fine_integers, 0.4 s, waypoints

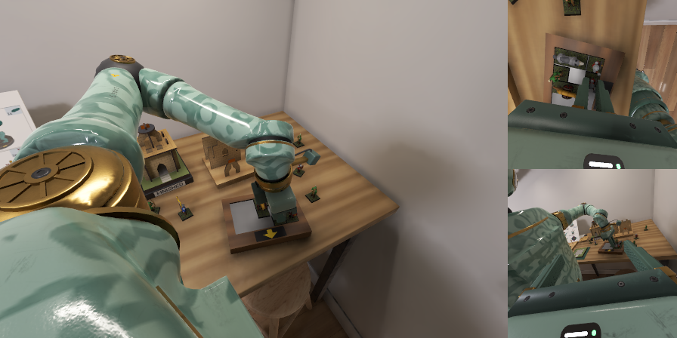R 352 -135 1144, -18 98 -7, 98 17 -12, 110. L 360 287 903, 17 -3 -99, -37 -93 -4, 14. Base. Head 55 43. Camera 132 68 1333, 42 59 -68, 81 -58 0
35222,-13487,114406,-11840,-12644,-9603,11000,35972,28746,90294,-30660,6005,-2695,1356,0,0,0,9513,7531

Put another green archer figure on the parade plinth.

35231,-13509,114410,-11832,-12649,-9612,11000,35959,28675,90253,-30742,6010,-2645,2856,6,-5,-3,9513,7531
